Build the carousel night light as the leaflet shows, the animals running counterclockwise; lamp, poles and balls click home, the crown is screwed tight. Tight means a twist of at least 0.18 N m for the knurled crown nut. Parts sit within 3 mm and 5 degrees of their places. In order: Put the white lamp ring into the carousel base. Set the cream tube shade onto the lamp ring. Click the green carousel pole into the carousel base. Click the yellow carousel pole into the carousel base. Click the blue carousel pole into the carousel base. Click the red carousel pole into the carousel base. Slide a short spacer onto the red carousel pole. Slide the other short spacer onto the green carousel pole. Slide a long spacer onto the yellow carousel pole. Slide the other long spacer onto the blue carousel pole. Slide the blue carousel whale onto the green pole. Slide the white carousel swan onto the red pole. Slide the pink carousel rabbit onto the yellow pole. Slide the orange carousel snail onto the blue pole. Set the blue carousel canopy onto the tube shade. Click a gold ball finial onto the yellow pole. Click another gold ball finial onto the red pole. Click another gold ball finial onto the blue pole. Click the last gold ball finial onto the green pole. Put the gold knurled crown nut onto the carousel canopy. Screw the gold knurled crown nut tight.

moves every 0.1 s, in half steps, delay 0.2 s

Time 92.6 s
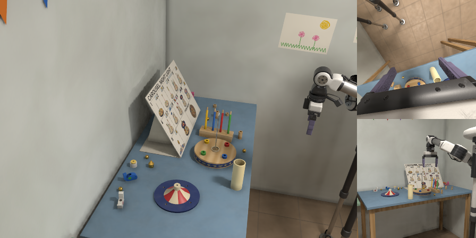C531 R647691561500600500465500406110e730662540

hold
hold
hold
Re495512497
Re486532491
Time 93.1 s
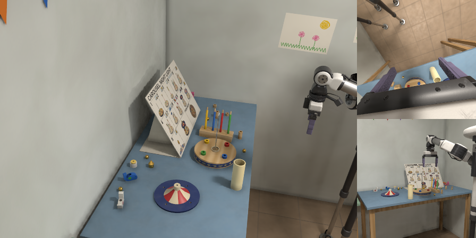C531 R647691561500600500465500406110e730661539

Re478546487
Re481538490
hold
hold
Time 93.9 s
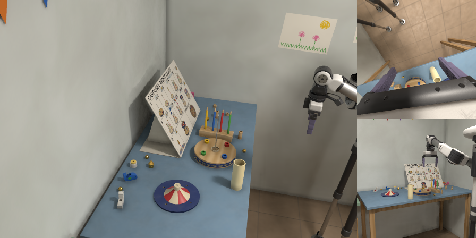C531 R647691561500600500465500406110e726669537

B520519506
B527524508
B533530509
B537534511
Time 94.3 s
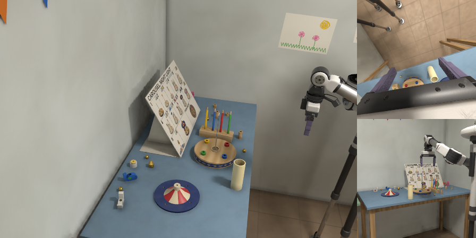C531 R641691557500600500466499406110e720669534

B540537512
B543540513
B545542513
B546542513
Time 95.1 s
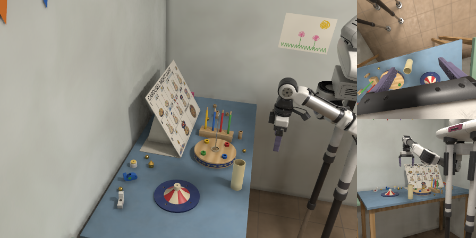C531 R601691528500600500473500404110e682669511

B532530509
B527525508
B521519506
B514512504
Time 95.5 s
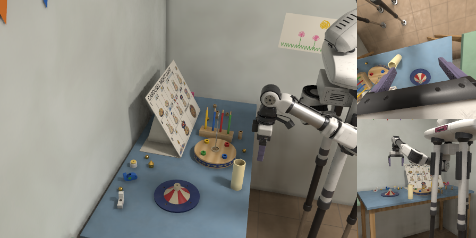C531 R583691513500600500476500403110e665669499

B507506502
hold
hold
hold
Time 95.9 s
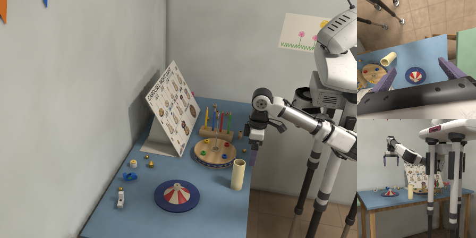C531 R576691507500600500477500403110e658669494

hold
hold
R499500499
R493502498499500501500
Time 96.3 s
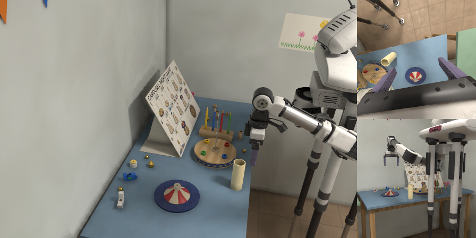C531 R576691507500600500478500403110e658669494

R482504495495500507500
R469506490492500510500e494498500
R460508485489500512500e492496500
R449510482486502518500e489498499
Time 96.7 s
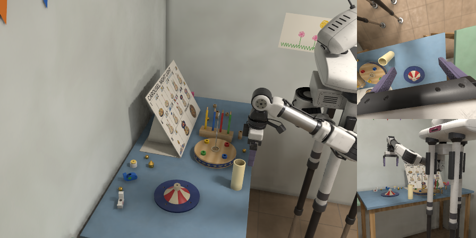C531 R574692507498600498478498403110e657669494

R436510477482502522500e489500499
R423506475477504526500e483500499
R414502473474508531500e479498500
R405496469471512534500e482496500
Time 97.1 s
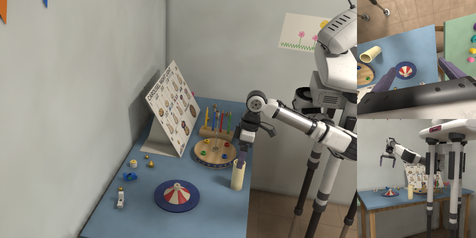C531 R562694502484598486478483404110e655668494

R398488471467514535500e476498500
R389480476463518539500e473500500
R383470484458524540500e473500500
R383458495455530540500e472498501
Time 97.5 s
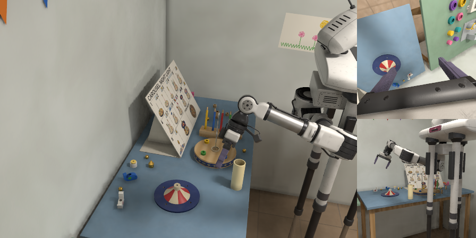C531 R541692496460586468477457413110e649668494

R382448512451536541500e470496503
R385440531448542541500e470498503
R390434554445548541500e469498504
R397434574444552540500e466502504
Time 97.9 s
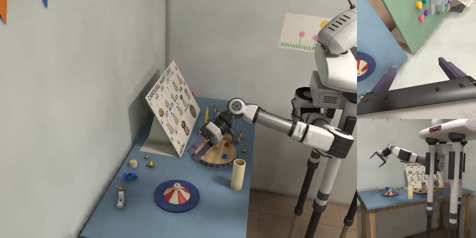C531 R519685495433561457476428435110e643667495

R409436596441556537500e466504504
R423440612440558535500e464504505
R440448624442558534500e463506507
R455460632442558531500e463508507
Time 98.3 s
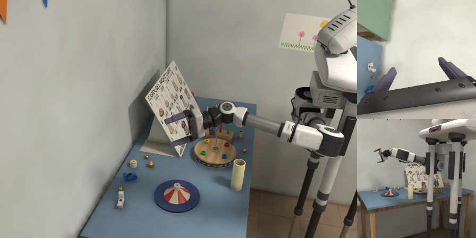C531 R495669513405519474485402484110e635666496

R467476634442558528500e464512505
R482492629442556522500e467512505
R492508623442552520500e467516505
R500526613443550514500e466516507
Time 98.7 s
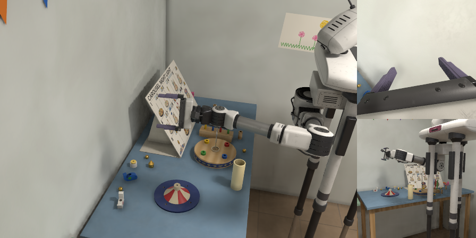C531 R486662537400497508505403524110e627667497

R505544601441546510500
R508560584442542507500
R510574571443540503500e470516508
R511582554445536498500e471520507
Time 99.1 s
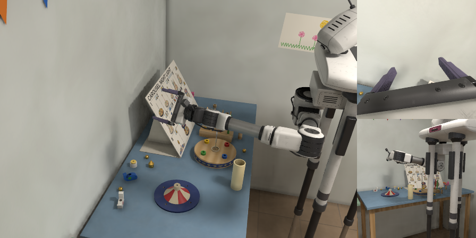C531 R486669563412501548532426559110e620669499

R511590536445530496500e473514508
R510592523446526494500e475510509
R508592509448520493500e474510510
R506586497449516492500e477504510
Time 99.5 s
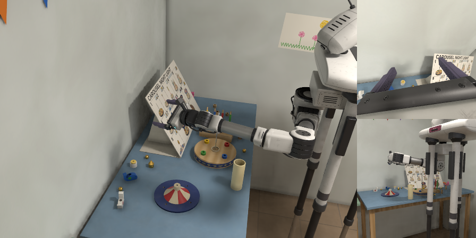C531 R488685573425522562546450573110e614672500

R504578486452514492500e481502509
R502570482458512492500e481504509
R503562479464508492500e483506508
R500552476466506493500e487504506
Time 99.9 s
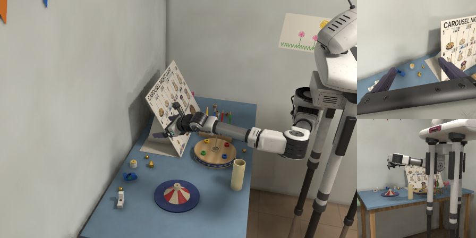C531 R489705572436551557555479581110e609674502

R500542476472504493500e487504506
R500534479476502494500e491500505
R501526483483502496500e493500504
R501518489487502498500e494502503
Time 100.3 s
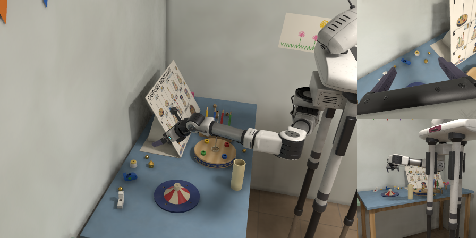C531 R489716567441566546558495581110e606676504

R499508493493500498500
R500502497
hold
hold
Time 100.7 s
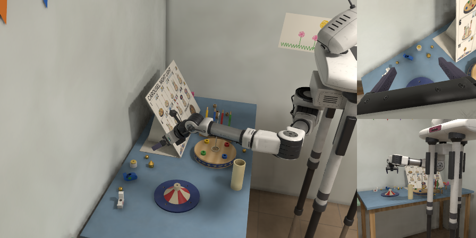C531 R489719565443571541558500581110e605676504

hold
R497502503
R494506505500500500460
R487516512500500500460
R476528521500500500460
R460544533500500500460
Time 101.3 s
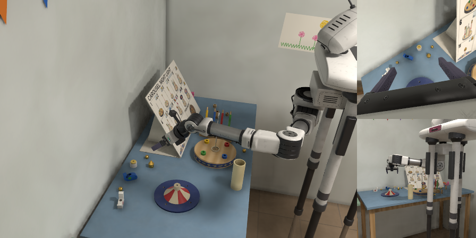C531 R489720565443571541558500581110e604676505

R450558543500500500466
R442568549
R438572551
R438570551
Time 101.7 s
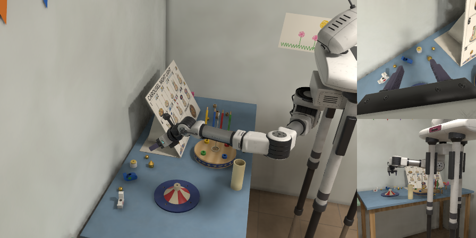C531 R481728572443571541559500581061e596680510

R441568551
R439568552
R438570553
R439568549
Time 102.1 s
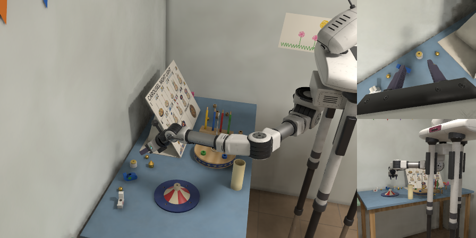C531 R468743583443571542559500581056e582689521

R444564545
R457550536
R467536527
R479520513
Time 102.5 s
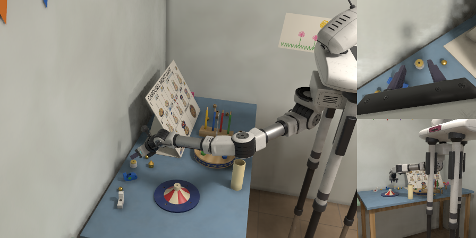C531 R456756592443571542559500581056e571700538

R490508507
R497502503
hold
hold
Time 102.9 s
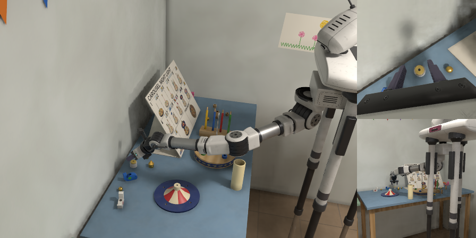C531 R450763597443571541559500581056e568704546

hold
hold
R500504500
R500510500
R500524503
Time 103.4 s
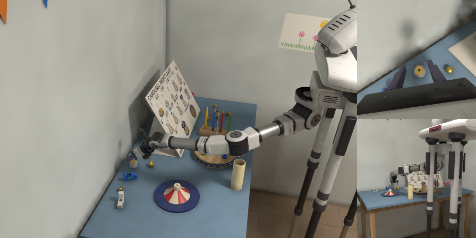C531 R450763597443571541559500581056e568704546

R500534503
R500538503
R499536501500498500500
R500528503
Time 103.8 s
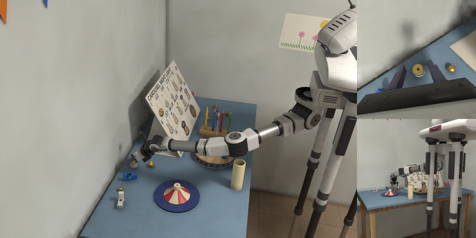C531 R450769598443571541559500581056e568707547

R500520500
R500510500
hold
hold
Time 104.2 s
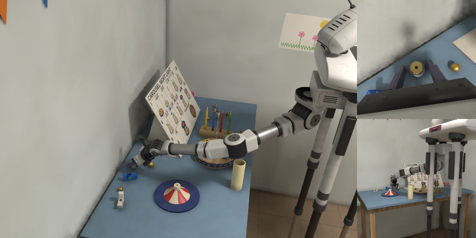C531 R450774598442571541558500581056e568710550

R500500500500500500460
R499500499500500500460
R499500499500500500460
R500500500500500500460
R501500501500500500461
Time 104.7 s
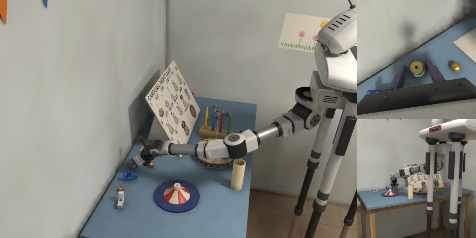C531 R450774598442571541558500582046e568711550

hold
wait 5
R500498500
R501490499
R503480500
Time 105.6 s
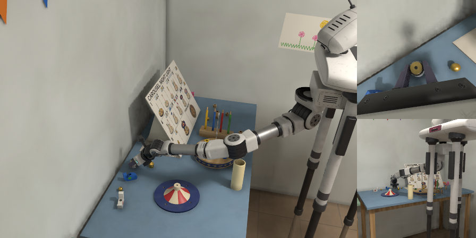C531 R450774598442571541558500581032e568711550

R507466502500504500500
R515454505500506500500
R526434508500508500500
R538420512500512500500
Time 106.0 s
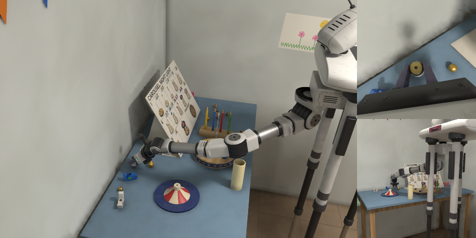C531 R451770598443571541559500581032e568708548

R547410514500516500500
R553406517501518499500
R554404518501518499500
R557404519500518500500
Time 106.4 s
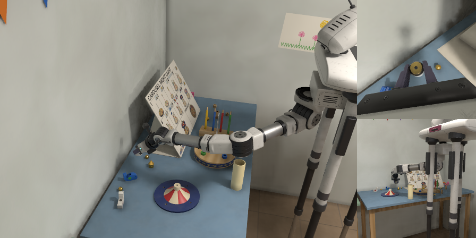C531 R457757600445571545564501577032e571698538

R557404519500520500500
R557404519501520499500
R557404519501518499500
R557406519500518500500
